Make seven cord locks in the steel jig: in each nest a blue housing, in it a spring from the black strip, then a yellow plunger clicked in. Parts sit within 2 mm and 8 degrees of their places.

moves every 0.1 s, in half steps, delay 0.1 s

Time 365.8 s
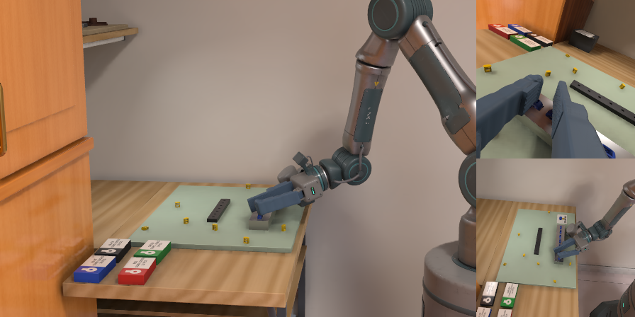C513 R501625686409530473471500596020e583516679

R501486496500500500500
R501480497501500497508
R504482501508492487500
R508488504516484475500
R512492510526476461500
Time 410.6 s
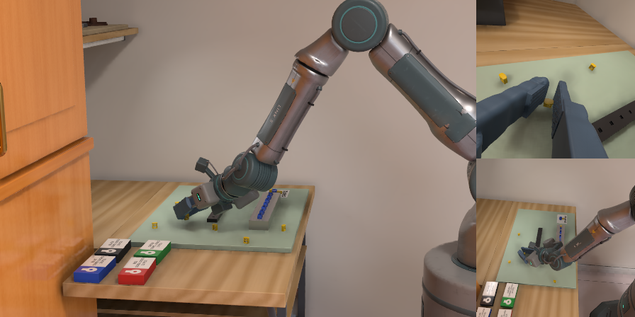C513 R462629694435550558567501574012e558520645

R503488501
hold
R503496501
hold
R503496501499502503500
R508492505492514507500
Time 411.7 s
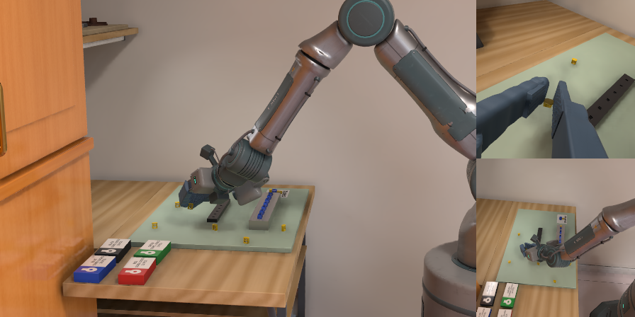C513 R467624697450553568587527542012e561517642

R535490521460570531500
R535490519460570531500
R535492519458568532500
R534494518458568532500
R533496516458568532500
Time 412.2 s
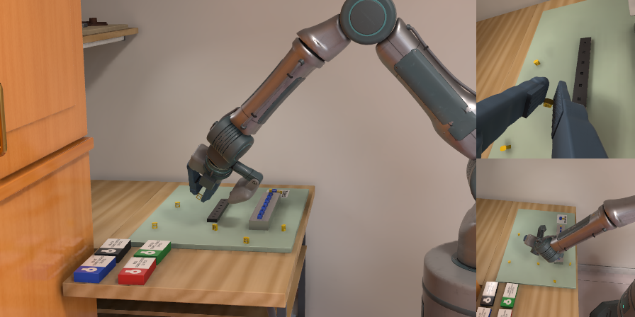C513 R476622703477569568578555471012e562516644

R531496514458568530500
R530496513457568528500
R530496513455568529500
R529498511455566529500
R527498509454566527500
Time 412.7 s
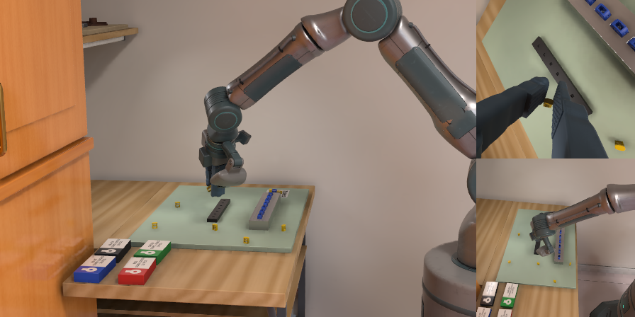C513 R482622706492587549532549419012e565515650

R526498508452566526500
R524498508452566526500
R524498508451566524500
R522496509451566524500
R522496509449566523500
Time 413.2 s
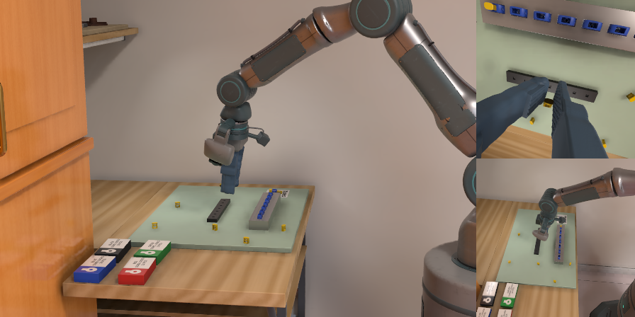C513 R489622709489599513468509406012e571514660

R522496507449566523500
R520496508448564521500
R520496508448564521500
R518496508447564519500
R516494509445564520500
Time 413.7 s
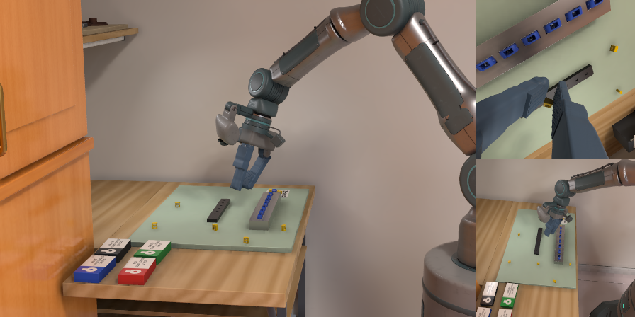C513 R494621712464590477422457455012e580514673

R516494509445564520500
R519494510445564520500
R517494513445562518500
R518494515445562518500
R518496515447562517500
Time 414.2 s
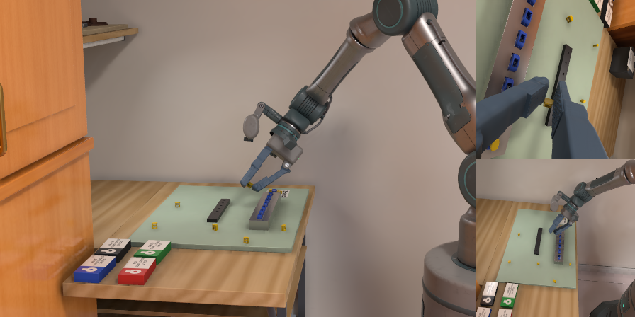C513 R499620716433567467426440530012e588515681

R518496515447564517500
R519496519447564519500
R520498520449564518500
R523500522449566516500
R523502523450566516500
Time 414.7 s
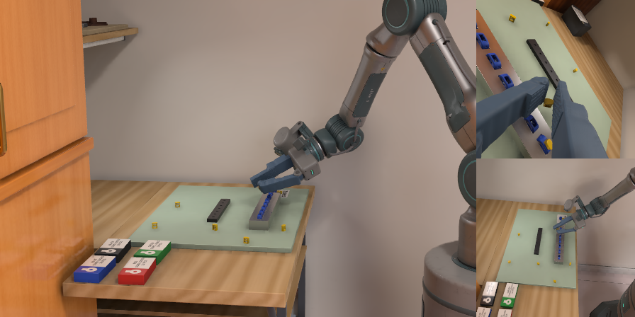C513 R503620720411544485465458584012e592515683

R523504522460556514500
R519506517470544511500
R513506512479532507500
R508504505489520504500
R504500501494508502500
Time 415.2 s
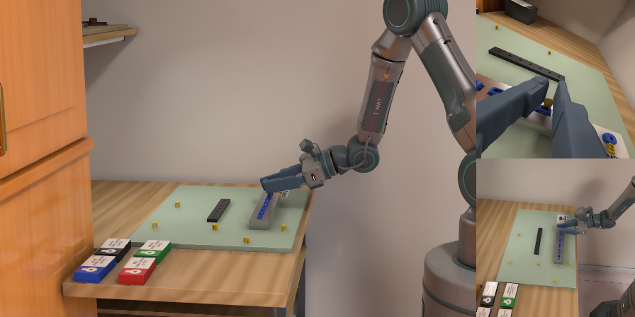C513 R509622726407533515512490599012e591515683

hold
hold
R499498498
hold
R499502498
R499504496500502500500
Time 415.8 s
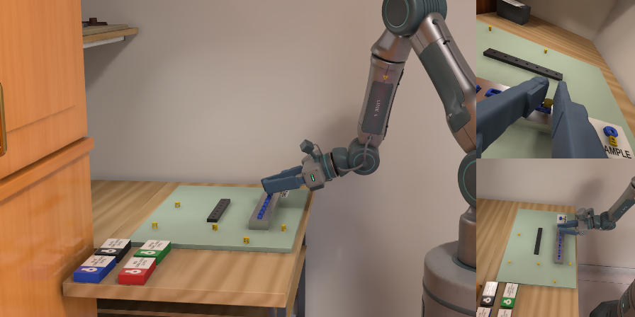C513 R509623726407533517516492598012e591515683

R501504496
R504500494
R504498494
R502498493
R501500496
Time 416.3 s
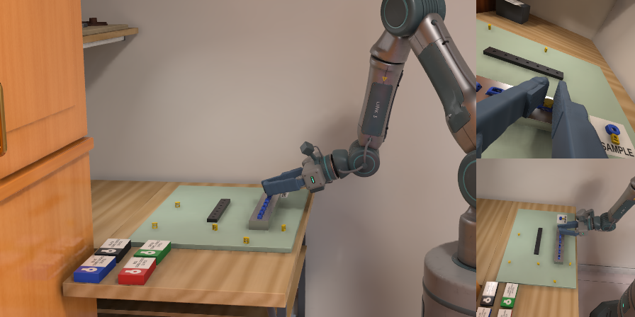C513 R509624726407533518517492598012e591515683

R499500498499500498500
R497502499492498490500
R497504499487498481500
R498506501483498476500
R499506503483500476500
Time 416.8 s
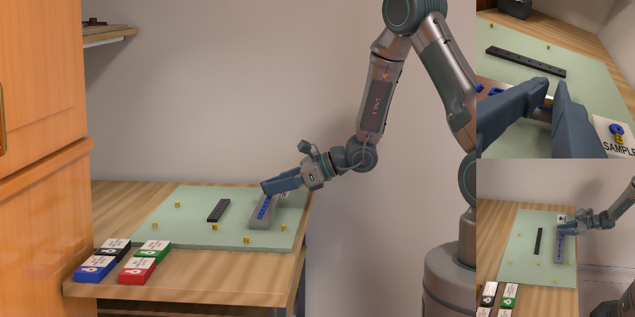C513 R509625726410542515515498599012e592513680

R499504503490500484500
R500502500
hold
hold
hold
